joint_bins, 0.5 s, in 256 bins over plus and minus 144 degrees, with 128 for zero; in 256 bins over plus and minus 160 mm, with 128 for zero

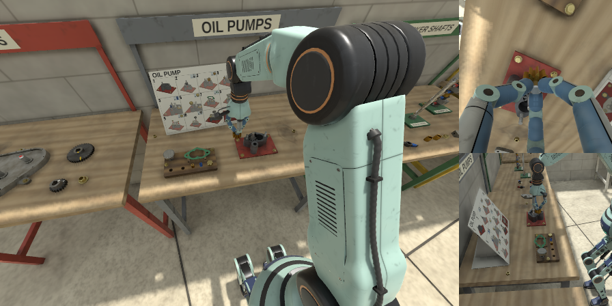R joints -4 23 87 0 61 13, 518 33 148, 0 1 -100, 99 -16 0, 7, tips 0 -12 146, 11 6 147, -9 6 146. Torso joints 243. Base. Camera 47 191 633, 59 -16 -79, -25 -97 0

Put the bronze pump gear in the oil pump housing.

138 131 124 130 129 116 23 128 128 128 128 128 128 128 128 128 128 128 128 128
